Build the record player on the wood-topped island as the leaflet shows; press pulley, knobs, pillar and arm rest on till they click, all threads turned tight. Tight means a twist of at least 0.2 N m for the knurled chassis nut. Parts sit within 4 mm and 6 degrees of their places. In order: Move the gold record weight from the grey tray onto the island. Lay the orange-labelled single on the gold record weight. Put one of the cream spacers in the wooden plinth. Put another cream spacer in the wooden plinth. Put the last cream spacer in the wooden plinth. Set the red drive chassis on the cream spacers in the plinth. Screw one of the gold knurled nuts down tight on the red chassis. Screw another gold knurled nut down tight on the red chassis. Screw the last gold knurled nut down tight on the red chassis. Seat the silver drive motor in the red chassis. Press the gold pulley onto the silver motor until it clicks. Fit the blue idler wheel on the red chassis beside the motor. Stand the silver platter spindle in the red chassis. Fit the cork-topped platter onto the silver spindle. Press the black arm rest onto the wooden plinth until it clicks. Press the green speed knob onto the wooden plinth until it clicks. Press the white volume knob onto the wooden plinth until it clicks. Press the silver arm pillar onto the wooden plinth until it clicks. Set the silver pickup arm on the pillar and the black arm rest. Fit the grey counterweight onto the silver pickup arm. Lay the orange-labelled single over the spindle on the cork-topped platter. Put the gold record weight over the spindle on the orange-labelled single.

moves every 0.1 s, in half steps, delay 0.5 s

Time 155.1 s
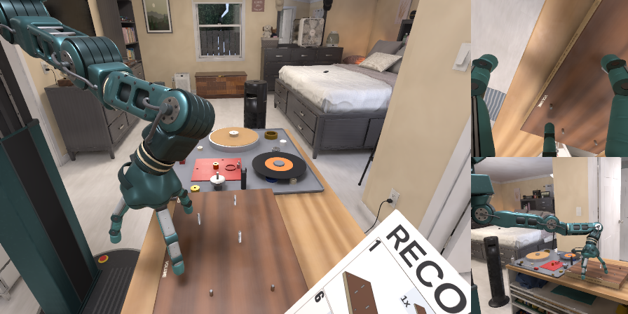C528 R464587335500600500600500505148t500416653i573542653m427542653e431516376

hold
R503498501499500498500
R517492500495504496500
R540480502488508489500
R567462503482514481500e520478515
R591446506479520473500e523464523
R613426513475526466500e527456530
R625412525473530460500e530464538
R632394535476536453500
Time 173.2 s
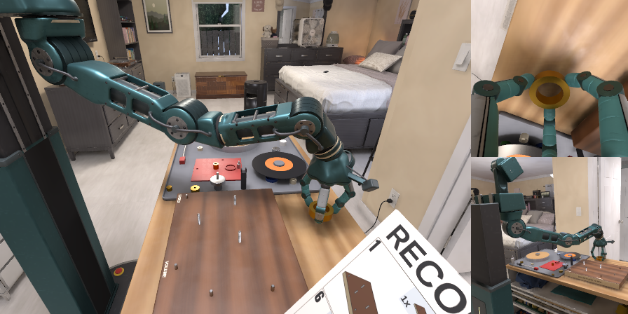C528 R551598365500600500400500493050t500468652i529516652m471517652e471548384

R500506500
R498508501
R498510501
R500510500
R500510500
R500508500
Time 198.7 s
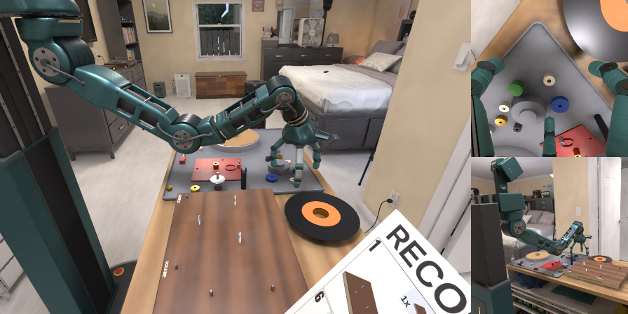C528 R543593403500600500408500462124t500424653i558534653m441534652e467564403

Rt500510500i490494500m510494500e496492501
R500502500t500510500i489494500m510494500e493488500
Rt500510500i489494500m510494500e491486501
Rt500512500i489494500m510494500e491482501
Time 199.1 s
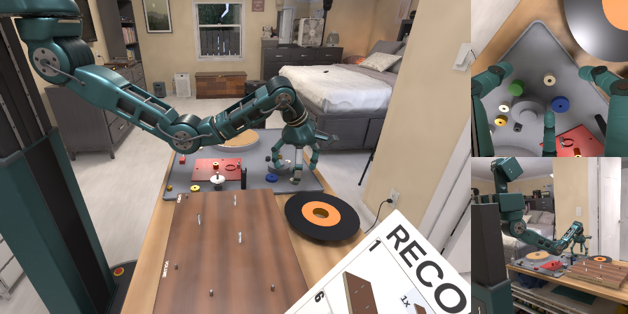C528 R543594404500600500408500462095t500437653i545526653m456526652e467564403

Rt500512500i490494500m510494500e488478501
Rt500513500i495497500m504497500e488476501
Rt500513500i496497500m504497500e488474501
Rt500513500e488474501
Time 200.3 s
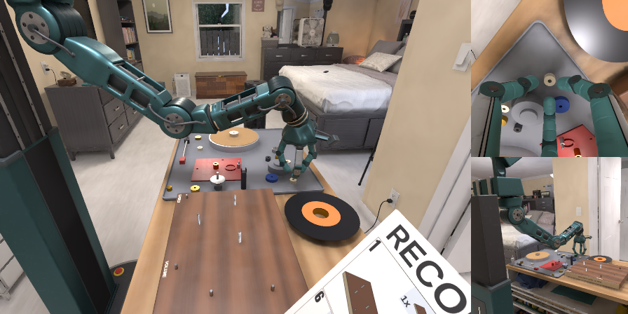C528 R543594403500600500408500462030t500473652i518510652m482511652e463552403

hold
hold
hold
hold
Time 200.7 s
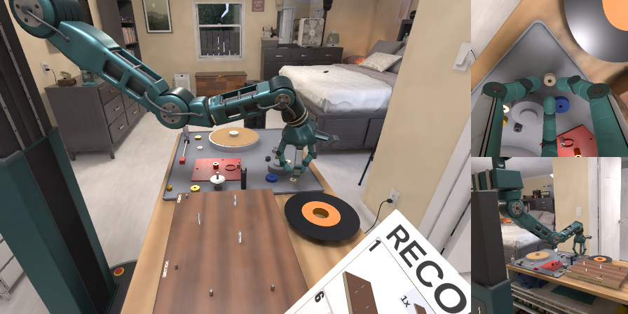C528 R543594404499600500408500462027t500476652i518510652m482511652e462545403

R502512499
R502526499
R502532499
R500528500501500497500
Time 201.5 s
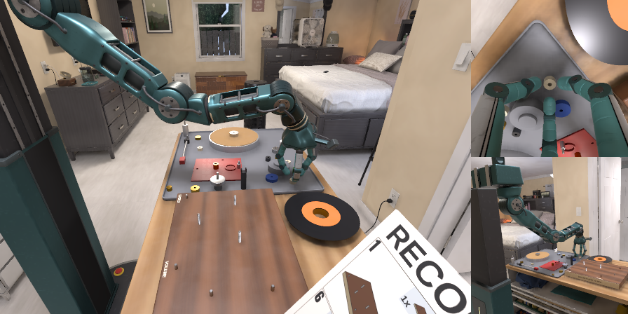C528 R543597403500600500407500462028t500478652i519511652m481511652e461543403

hold
hold
Rt500505500i496498500m503498500
hold
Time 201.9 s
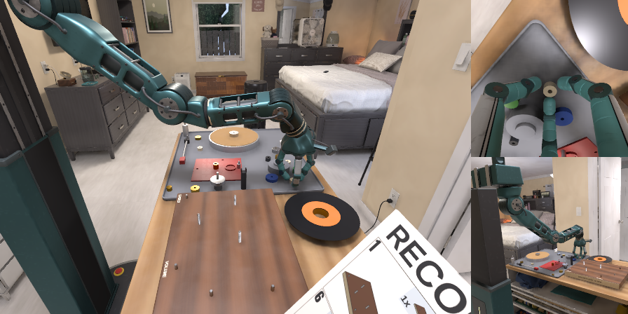C528 R543601403501600500407501462028t500478652i519511652m481511652e461543403

Rt500505500i496498500m504498500
Rt500505500i496497500m504498500
Rt500505500i496498500m504498500
Rt500503500i495497500m504498500
Rt500503498i496498497m504498498
Rt500507496i491495494m509495495
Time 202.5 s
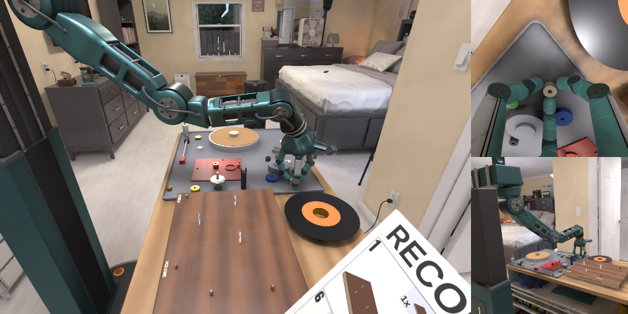C528 R543601403500600500408500462024t500480652i518510653m482511652e461543403

Rt500511494i486492491m513492492
hold
R499486498i487493493
R496462498
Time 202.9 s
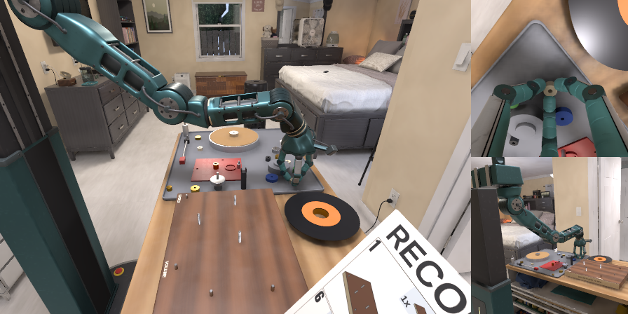C528 R543601403501600500408501462016t500485653i514508654m485509653e461543403

R488446489
R472446476
R449452457
R429456441
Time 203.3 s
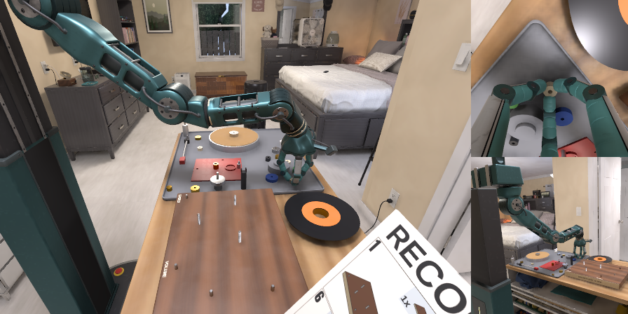C528 R543601403500600500408500462014t500486652i513507652m486508652e461543403

R416460429
R410462423
R409466422
R409474422
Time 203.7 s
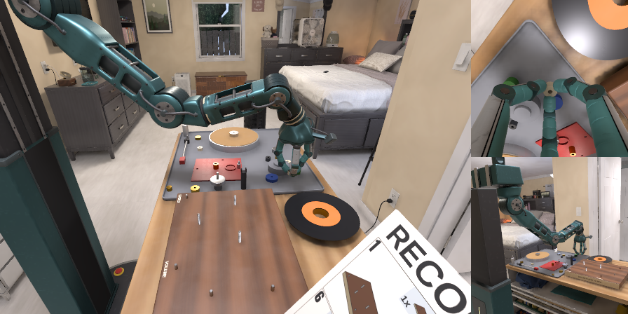C528 R539591400501600500408501462014t500486652i513507652m486508652e459545402

R412482427
R421486433
R436494444
R454506461
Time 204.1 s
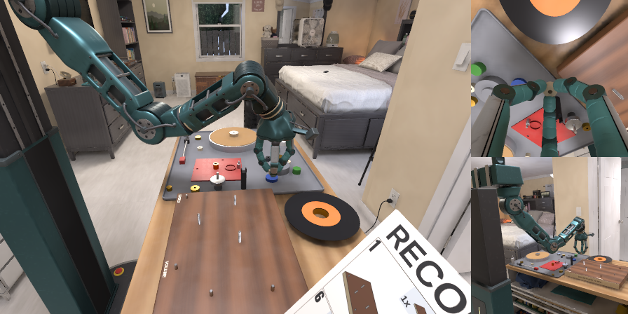C528 R522582386502600500407502462014t500486652i513507652m486508652e449554396

R473512477
R489508491i488494493m513492492
R498504497
R499502498
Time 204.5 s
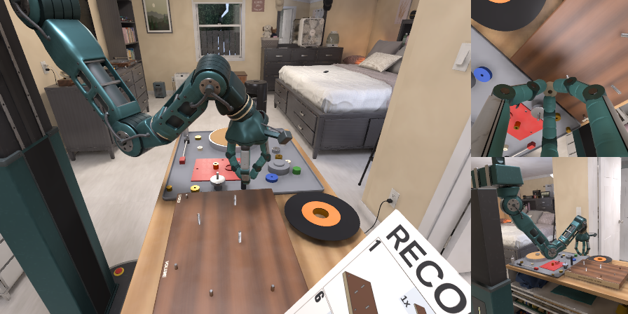C528 R505578372502600500408501462014t500486652i513507652m486508652e440559389

hold
hold
hold
R500502500
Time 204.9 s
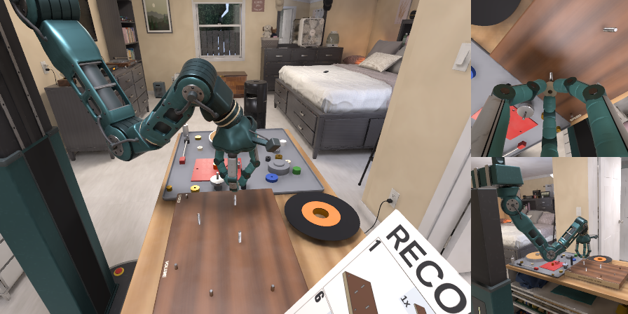C528 R499580368501600500408501462014t500486652i513508652m486508652e436560387

R500506500
R500510500
R500512500
R500512500
R500512500
R502512499
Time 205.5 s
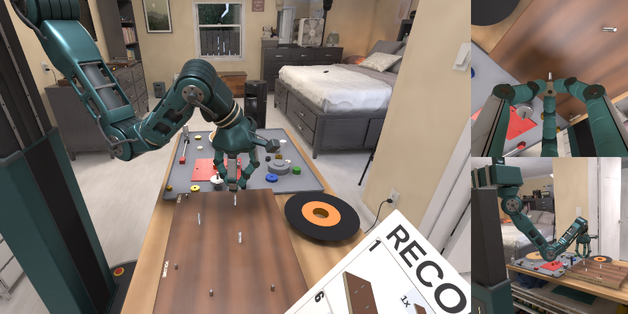C528 R499580367501600500408501462014t500486652i513507652m486508652e435560387

R500512500
R500512500
R500512500i488494494
R500512500
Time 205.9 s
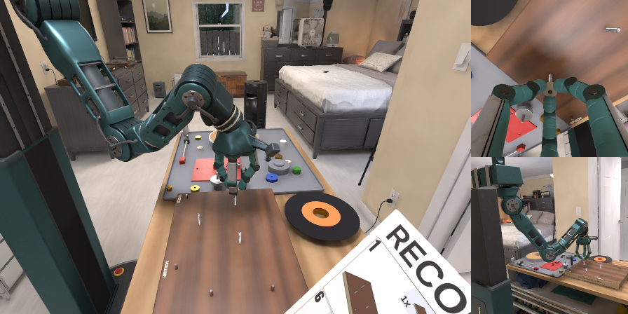C528 R499582367500600500408500462014t500486652i513507652m486508652e435561387

R500512500
R500512500
R500512500
R500512500
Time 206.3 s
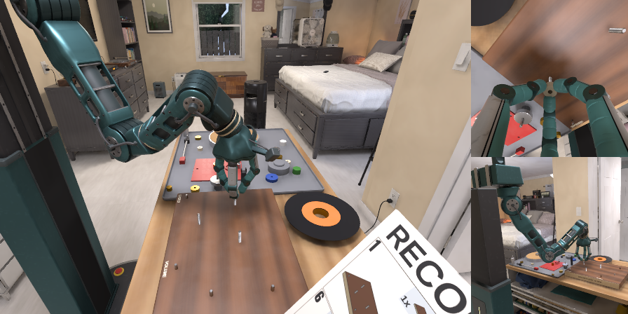C528 R499585367500600500408500462014t500486652i513507652m486508652e434562388

R500512500
R500512500
R498512501
R498512501
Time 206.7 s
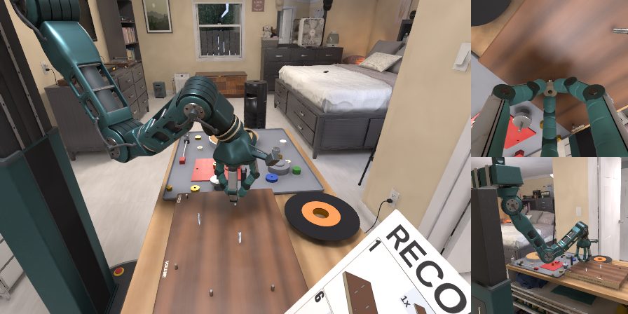C528 R499587367500600500408500462014t500486652i513508652m486508652e433562388

R500512500
hold
hold
hold
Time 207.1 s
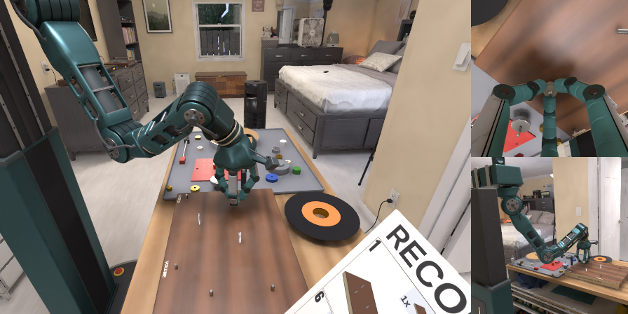C528 R499590367501600500408501462014t500486652i513508652m486508652e432563389

Rt500505498i494497497m507496497
R500500500500502500500t500501500i499500500m501500500
Rt500499500i501500500m499500500
R500496500500498500500t500498500i501501500m499501500
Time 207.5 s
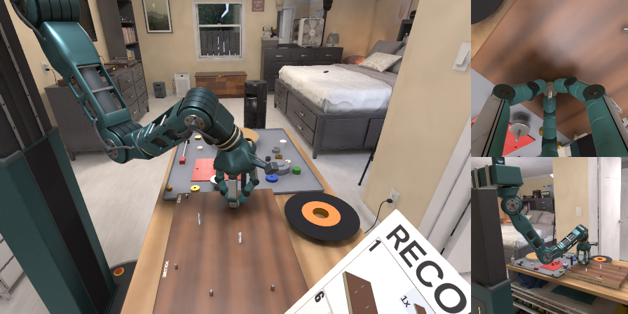C528 R499592367500600500408500462014t500486652i513508652m486508652e431563389

R501476502t500498499i502501499m498501499
R502452503t500497500i502501500
R509442513500498500500t500493500i505503500m495503500
R517450525500496500500
R533468550500492500500m497502501
R549484573500486500500
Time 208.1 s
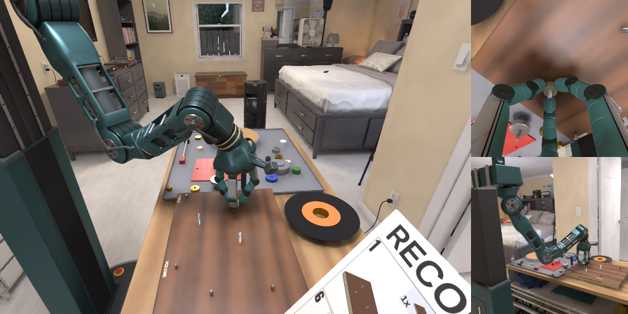C528 R499592367500600500407500462018t500484652i515508652m484509652e431563389

R561496591501482502500t500499500
R568500601500482500500
R571506606500482500500i501500500
R571510606500480500500
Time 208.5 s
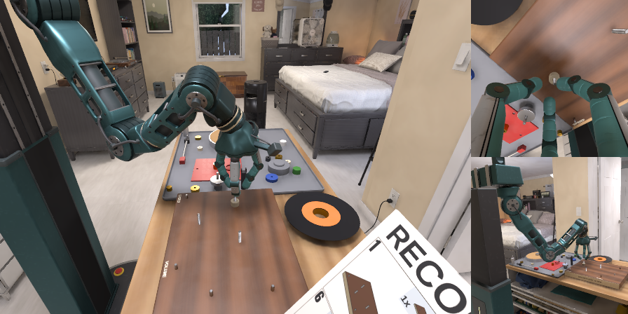C528 R501582370501600500408501460028t500478652i519511652m480511652e436561388

R570518605500480500500
R570524605501480497500
R569528603501482497500
R568528601501482497500
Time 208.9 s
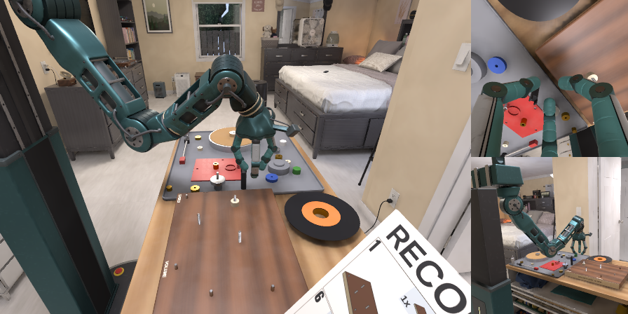C528 R513580387500600500413500450031t500476652i520512652m479512652e444557394

R561528591501482497500
R554528580502484499500
R540530555502490499500
R525530534501494497500
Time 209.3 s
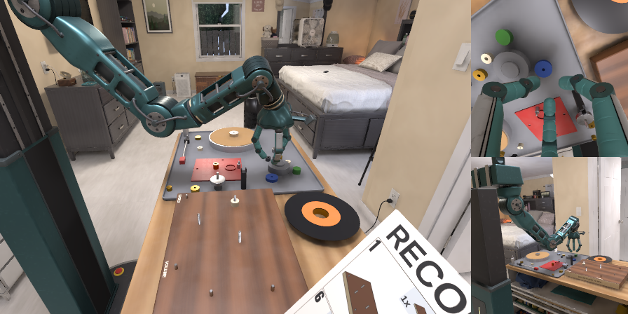C528 R528583408499600500421499439031t500476652i521512652m479512652e454551404

R511520512
hold
R502500499
hold
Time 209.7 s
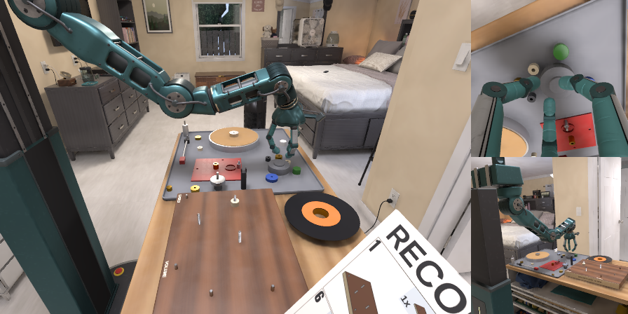C528 R541589427499600500429499429031t500476652i521512652m479512652e463541412

R500500500
hold
hold
R503514501
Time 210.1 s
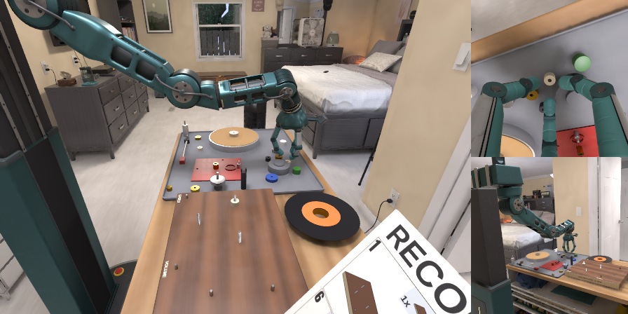C528 R544593432500600500431500428031t500476652i521512652m479512652e466537415

R504530502
R504534502
R501530502
R500520500
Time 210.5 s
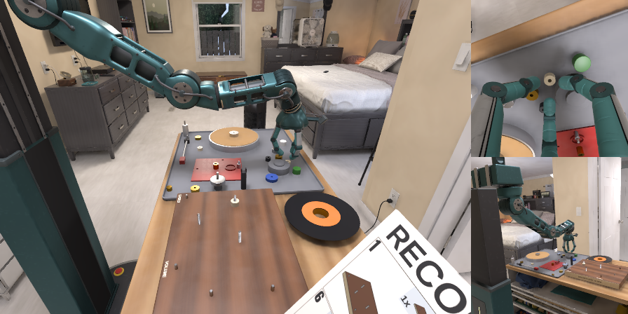C528 R544593432500600500431500428031t500476652i521512652m479512652e466537414

R500512500
hold
hold
hold
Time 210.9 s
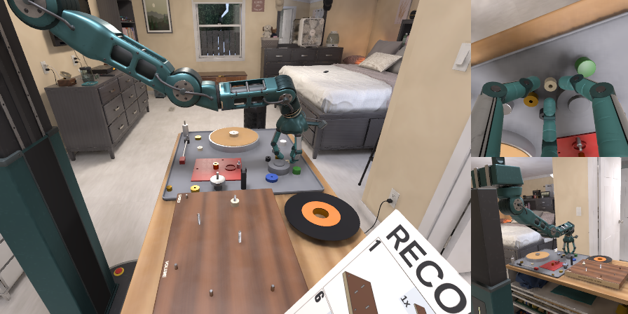C528 R545597432500600500431500428031t500476652i521512652m479512652e467536415

Rt500504500i496498500m504498500
hold
Rt500504500m504498500
Rt500504500i496498500m504498500
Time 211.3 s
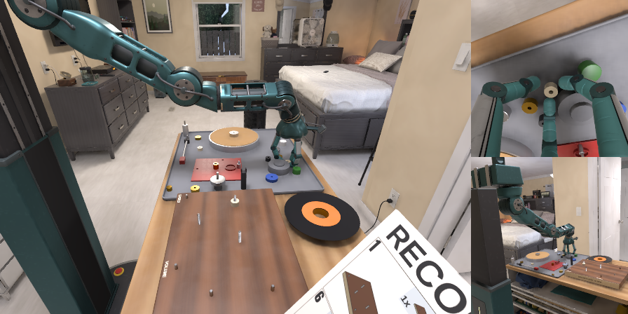C528 R545601432500600500431500428031t500476652i521512652m479512652e467535415

Rt500504500i496498500m504498500
Rt500504500m504497500
Rt500504500i496498500m505497500
Rt500501500i499499499m502499499
Rt500504498i494496497m507496496
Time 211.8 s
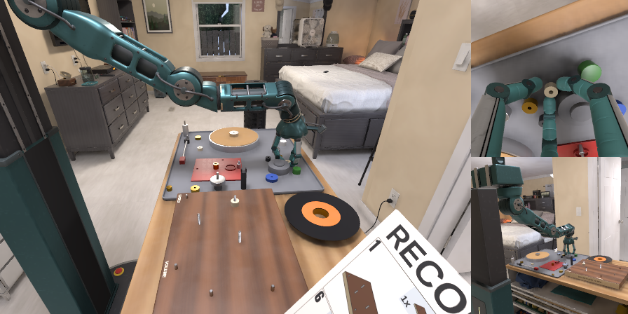C528 R545601432500600500431500428024t500480652i517510652m483510652e467535415

Rt500508496i489493494m511493493
Rt500510495i486492492m514492492
hold
R499484498
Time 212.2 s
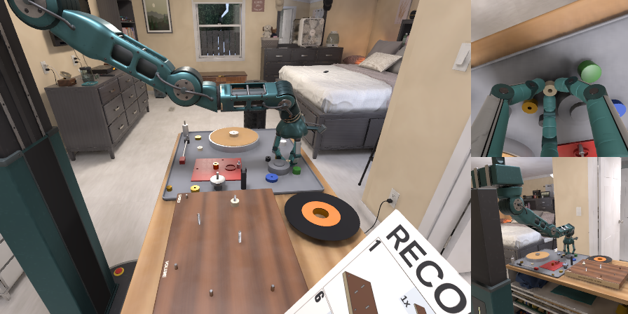C528 R545601432500600500431500428017t500484653i515508653m486508653e467535415

R499456498m512493493
R494440487
R487440473
R475450445
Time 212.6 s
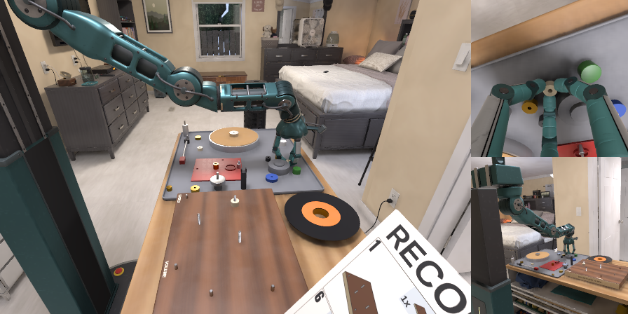C528 R545601432500600500431500428014t500485652i514508652m487507652e467535415

R464460414
R452470390
R447472379
R445472375
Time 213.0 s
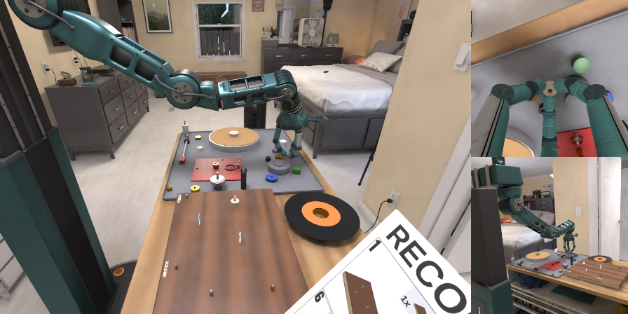C528 R544594431501600500431500428014t500485652i514508652m487507652e466537414

R446472377
R446476377
R445482375499500503500
R444488374
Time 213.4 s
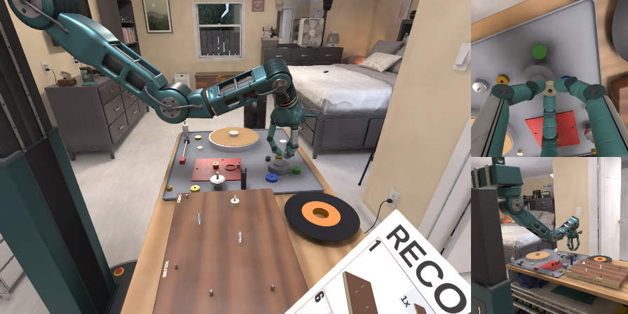C528 R536584413501600500431501428014t500485652i514508652m487507652e460544406

R446494373
R446496373
R444498374
R447500381
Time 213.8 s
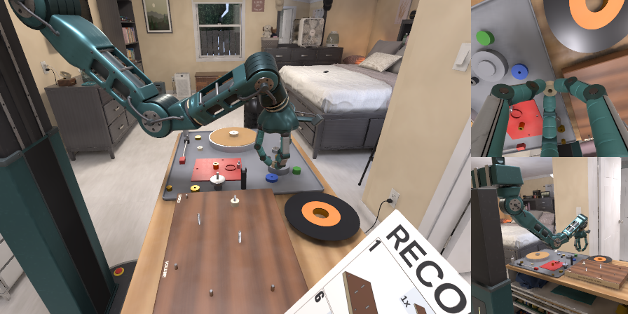C528 R524579388501600500431501428014t500485652i514508652m487507652e454548394

R452502393
R463506412
R473514439
R484516465
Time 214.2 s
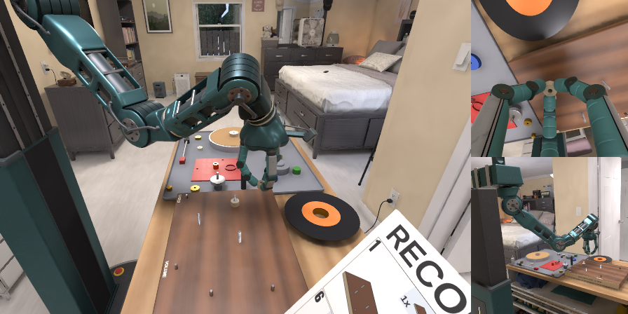C528 R512577362500600500431500428014t500485652i514508652m487507652e449548380

R494510484
R499502496
hold
hold
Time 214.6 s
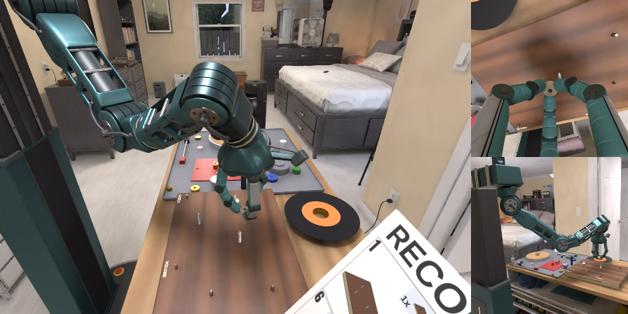C528 R503578341500600500431500428014t500485652i514508652m487507652e444546369

Re498496501
R500502500e497492502
Re495486503
R498502501e495482503
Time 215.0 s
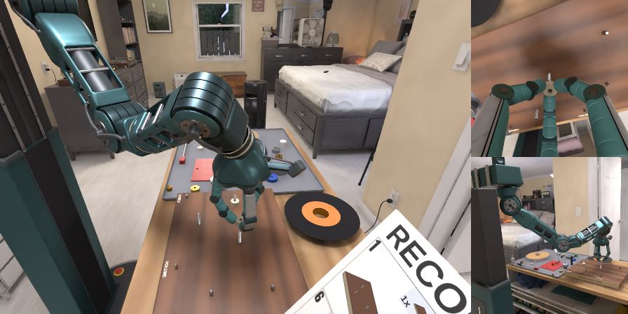C528 R502580338500600500431500428014t500485652i514508652m487507652e443545367

Re493478504
Re493474504
Re493470504
Re493466504
